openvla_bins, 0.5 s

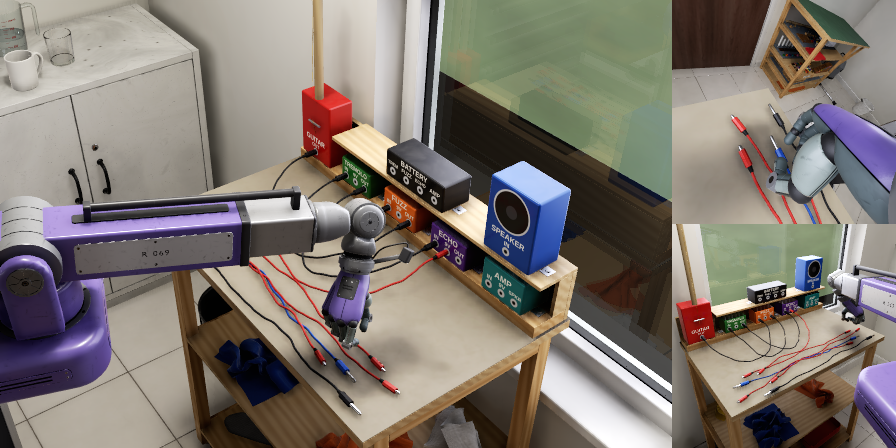R 42 213 1606, 13 74 66, -42 64 -64, 7, tips 18 29 104, 18 66 106, 6 36 86, -8 31 79, -18 32 71. Base. Camera 2053, 0 -80 -61

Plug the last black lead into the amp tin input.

98 177 102 117 163 178 19 128 128 128 128 128 128 128 128 128 128 128 128 128 128 128 128 128 128
